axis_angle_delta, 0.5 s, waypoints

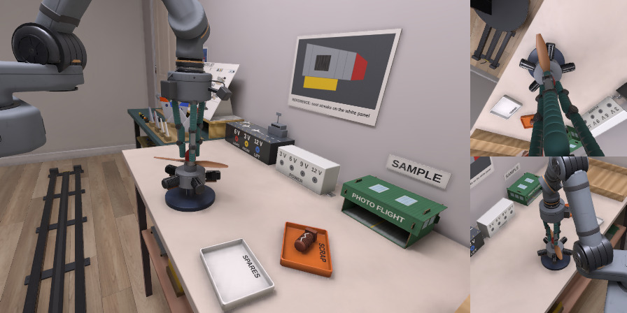R 410 -227 933, 0 0 -100, 49 87 0, 26. Base. Camera 20 -674 1155, 74 57 -36, 63 -77 6

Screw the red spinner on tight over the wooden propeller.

position: 0.0 0.0 0.0; rotation: 0.03 0.02 -1.00 16.6; gripper: 0.0
base: 0.0 0.0 0.0
